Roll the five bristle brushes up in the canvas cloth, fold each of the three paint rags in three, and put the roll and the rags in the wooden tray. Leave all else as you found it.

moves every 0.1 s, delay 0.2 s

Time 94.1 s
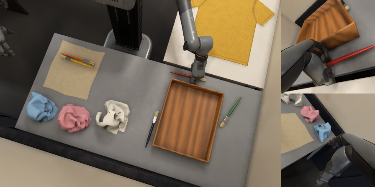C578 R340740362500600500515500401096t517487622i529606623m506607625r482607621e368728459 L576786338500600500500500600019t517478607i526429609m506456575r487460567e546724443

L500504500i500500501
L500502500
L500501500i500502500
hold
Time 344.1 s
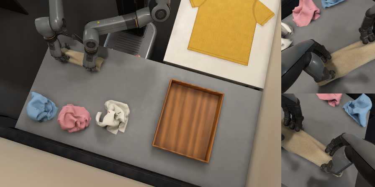C578 R396779367525593525479531407036t517520624i526573625m506573624r485573621e391717467 L429781356492593535522468592036t517479623i526427625m506427625r485427621e523714394

R501493503492500502500 L502494505492500502500
R501492504492500502500 L501493505492500503500
R501493505494500502500 L501494506493500502500
R502495506496500501500 L502496507495500501500
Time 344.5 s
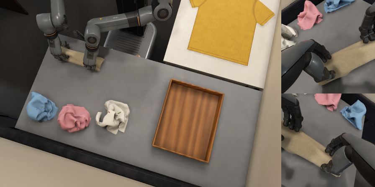C578 R397777368523596517478522405036t517520624i526573625m506573624r485573621e392717472 L429778357489596525522478595036t517479623i526427625m506427625r485427621e525715396

R503497507497500501500e500497512 L502498509
R503498508 L503499509
R503499508500500500500 L502500508
R502502507 L502502507
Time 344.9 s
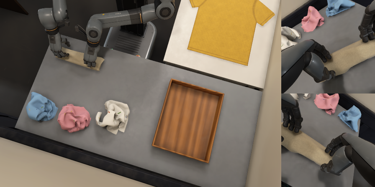C578 R397775370521597511478515404036t517520624i526573625m506573624r485573621e393716478 L430777360488597519522484596036t517479623i526427625m506427625r485427621e529716399

R501505504 L502504505
R500506502 L501506502
R500506501 L500506500
R500506501 L500505500
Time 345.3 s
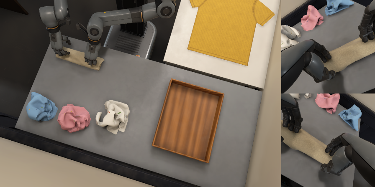C578 R398776373521597511477516404036t517520624i526573625m506573624r485573621e393716480 L431778363488597519522484596036t517479623i526427625m506427625r485427621e530717401

L500503501
R501501500 L500501501
hold
hold
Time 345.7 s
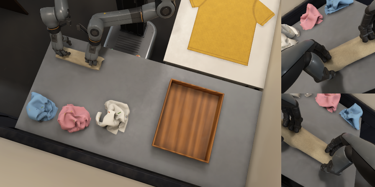C578 R398778373521597511477516404036t517520624i526573625m506573624r485573621e394716480 L431780363488597520522484596036t517479623i526427625m506427625r485427621e529717401

hold
R499503499501500499500 L500502498501500500500
R499505498502500499500 L499504497502500500500
R499507497503500500500 L499505497503500499500
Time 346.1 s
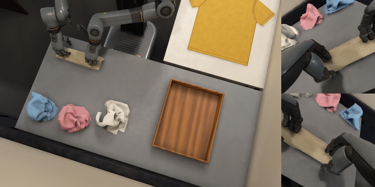C578 R398778373521597511477516404036t517520624i526573625m506573624r485573621e394716480 L431780363488597520522483596036t517479623i526427625m506427625r485427621e529717401

R499509498503500500500m500501501 L499506497
R499508499 L500506498502500499500m500498501
R499508500502500499500i500505501m500504501r500501500 Li500497500m500496501
Ri501506502m500505502
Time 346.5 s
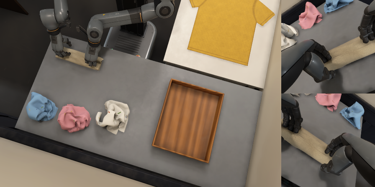C578 R398779372522597513477518404032t517520624i526569624m506570624r485572621e393716478 L430781362488597522522481596034t517479623i526429624m506430624r485428621e528717400

Ri501507502m500506502
R500507501i501508502r500502500 Li500496501m500495502
R500505502i501509502m500507502 L501503500m500495502r500498500e502499497
R501501503i501507501 L502501503m500495502
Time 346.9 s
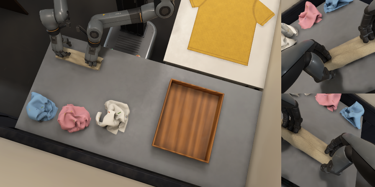C578 R398779372522597513478518404034t517520624i526570624m506572624r485573621e393717478 L430781362488597522522481596035t517480623i526428624m506429623r485428621e528717400

R502498505i500503500r500499500 L502500506r500499500
R502499508m500501500r500499500 L503501509r500501500
R502501509i500500499m500499499 L504502510i500501500
R502501508i500499499m500498499 L503502510m500499501
